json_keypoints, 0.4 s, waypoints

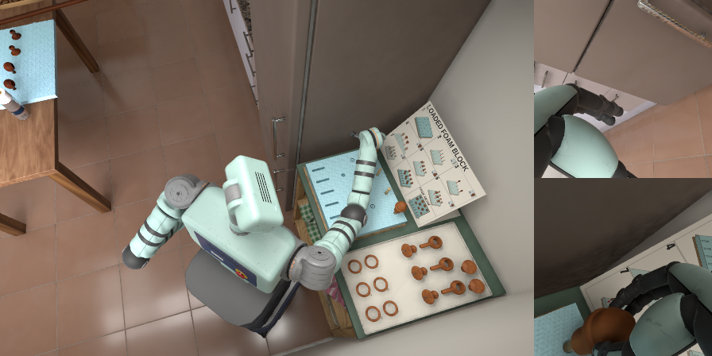R 661 -174 970, 0 -1 -100, 97 -25 0, 30, tips 13 18 104, 21 59 105, 6 61 105. L 83 384 692, 17 29 -94, -98 8 -16, 81, tips 13 10 103, 18 -89 104, 3 -90 105. Base. Camera -155 -249 2216, 33 26 -91, 57 -82 -3
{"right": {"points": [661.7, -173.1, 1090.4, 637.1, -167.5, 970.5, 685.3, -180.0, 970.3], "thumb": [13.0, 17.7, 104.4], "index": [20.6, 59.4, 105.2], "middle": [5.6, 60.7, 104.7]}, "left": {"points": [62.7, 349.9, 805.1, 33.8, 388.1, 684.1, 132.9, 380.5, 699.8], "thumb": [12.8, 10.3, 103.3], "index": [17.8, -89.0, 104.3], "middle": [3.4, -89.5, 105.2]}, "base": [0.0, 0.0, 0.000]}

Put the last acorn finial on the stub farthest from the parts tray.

{"right": {"points": [661.3, -173.3, 1088.5, 639.5, -168.5, 968.6, 681.8, -179.5, 968.5], "thumb": [13.0, 19.6, 103.9], "index": [20.0, 58.5, 104.7], "middle": [5.6, 60.2, 104.2]}, "left": {"points": [62.3, 349.8, 805.0, 33.4, 388.2, 684.1, 132.5, 380.6, 699.9]}, "base": [0.0, -0.3, 0.000]}
